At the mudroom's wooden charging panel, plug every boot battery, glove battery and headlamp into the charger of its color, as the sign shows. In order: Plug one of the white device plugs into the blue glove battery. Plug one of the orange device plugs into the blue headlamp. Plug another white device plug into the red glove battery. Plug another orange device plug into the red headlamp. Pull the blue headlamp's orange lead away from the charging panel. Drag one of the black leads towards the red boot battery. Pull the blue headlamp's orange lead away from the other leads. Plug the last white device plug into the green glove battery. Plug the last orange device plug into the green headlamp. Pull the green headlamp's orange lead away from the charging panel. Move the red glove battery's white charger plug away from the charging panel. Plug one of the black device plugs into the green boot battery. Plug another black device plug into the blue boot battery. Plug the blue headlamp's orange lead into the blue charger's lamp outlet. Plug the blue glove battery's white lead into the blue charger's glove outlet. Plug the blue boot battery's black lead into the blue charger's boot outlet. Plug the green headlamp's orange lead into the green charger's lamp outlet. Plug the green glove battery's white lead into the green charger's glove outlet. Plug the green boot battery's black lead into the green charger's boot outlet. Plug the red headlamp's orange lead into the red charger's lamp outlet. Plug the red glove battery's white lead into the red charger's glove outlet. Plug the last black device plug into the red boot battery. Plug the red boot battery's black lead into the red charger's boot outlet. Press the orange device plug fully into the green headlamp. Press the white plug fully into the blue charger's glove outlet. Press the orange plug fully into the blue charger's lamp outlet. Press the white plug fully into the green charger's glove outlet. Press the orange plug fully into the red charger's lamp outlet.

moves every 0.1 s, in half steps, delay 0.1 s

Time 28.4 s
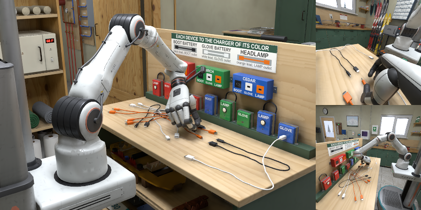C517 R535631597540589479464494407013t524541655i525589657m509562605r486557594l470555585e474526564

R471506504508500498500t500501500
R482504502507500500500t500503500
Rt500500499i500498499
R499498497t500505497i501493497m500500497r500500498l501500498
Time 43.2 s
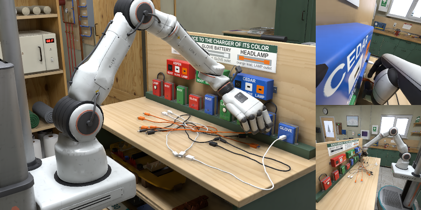C517 R594627577535592518553497415004t524548655i525586656m509561603r486558592l470556583e483512537

R497498498r500499501
R493494496r500499501
R487490491
R480482487
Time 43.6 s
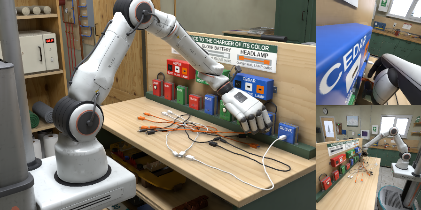C517 R593626576535592518553497415004t524548655i525586656m509562605r486557594l470556584e482511536

R471474483t500497500i500503500
R457466481500498500500t500491500i499508500
R447464486500494500500t499486502i498513500
R434474516502486501500t498484506i497516506
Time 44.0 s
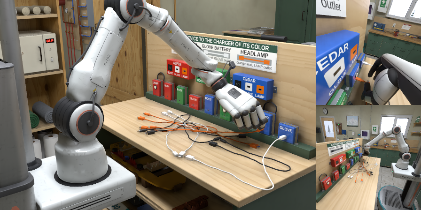C517 R584620573535592519554496416017t524539655i524594656m509562605r486557594l470556584e474505531

R428488550502480501500t496485514i497516517
R428498572500478500500t499487518i499509517m500500501
R429502577500476500500t500492513
R430504576502476501500i500502503
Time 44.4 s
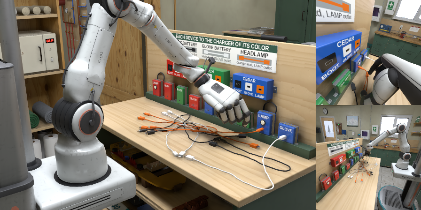C517 R569619587532591525567496426043t522521674i522609675m509562606r486557594l470556584e466502530

R430502576503476502500
R431500577503476502500
R431502577503476502500
R430502576504474501500
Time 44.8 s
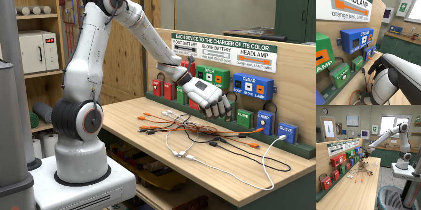C517 R553619604527591531579497438044t522521676i521612676m509562606r486557594l470556584e461501532

R430502576503474499500
R431502577502476501500
R432502580503476502500
R431502577503476502500
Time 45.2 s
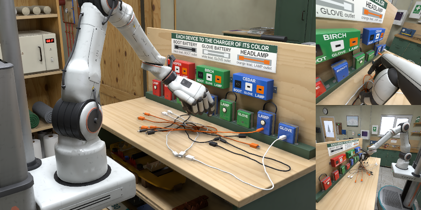C517 R538620622522591536588498453045t522521676i521612676m509562606r486557594l470556584e457502535

R431502574503476502500
R433500575503474502500
R431500577503474502500
R433500575503476502500
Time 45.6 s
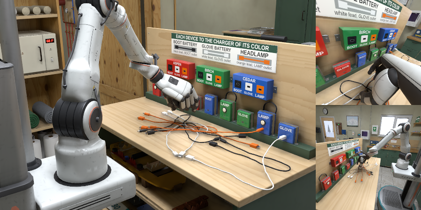C517 R523620639514590540595499470045t522521676i521612676m509562606r486557594l470556584e454503540

R435502572503478502500
R446500562504480501500
R458500549504484501500
R476498525502490501500
